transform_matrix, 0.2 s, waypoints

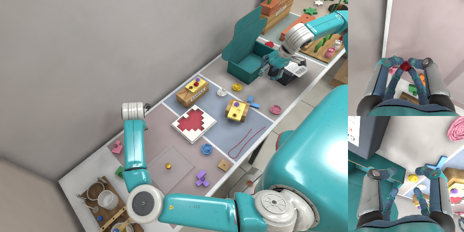R 387 -251 125, 30 2 -96, 26 96 10, 56, tips 0 -35 123, 34 0 123, 0 34 123, -34 0 123. L 601 354 80, 30 5 -95, -43 -89 -18, 18, tips 0 15 123, 16 0 123, 0 -16 124, -16 0 123. Base. Camera 110 453 822, 48 -30 -82, -67 -74 -12
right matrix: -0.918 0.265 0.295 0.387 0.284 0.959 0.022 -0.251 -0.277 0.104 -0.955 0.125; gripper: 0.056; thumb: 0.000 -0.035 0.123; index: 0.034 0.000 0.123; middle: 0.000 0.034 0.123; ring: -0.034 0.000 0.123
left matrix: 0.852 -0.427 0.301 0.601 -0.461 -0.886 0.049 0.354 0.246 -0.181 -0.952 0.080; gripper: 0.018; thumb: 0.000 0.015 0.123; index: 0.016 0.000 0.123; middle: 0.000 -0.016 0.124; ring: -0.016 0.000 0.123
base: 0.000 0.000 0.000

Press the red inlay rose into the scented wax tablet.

right matrix: -0.918 0.264 0.296 0.386 0.283 0.959 0.022 -0.251 -0.278 0.104 -0.955 0.125; middle: 0.000 0.035 0.123; ring: -0.035 0.000 0.123
left matrix: 0.808 -0.492 0.324 0.583 -0.522 -0.853 0.009 0.302 0.272 -0.177 -0.946 0.086; gripper: 0.003; thumb: 0.000 0.007 0.119; index: 0.005 0.000 0.118; middle: 0.000 -0.004 0.118; ring: -0.007 0.000 0.119
